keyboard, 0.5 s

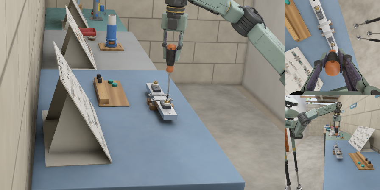R 132 440 1626, 0 100 0, 98 0 -22, 30. Base. Camera 681, 2 35 94, 100 -7 0

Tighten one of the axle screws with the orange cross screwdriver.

> a4 s2 q61 x30
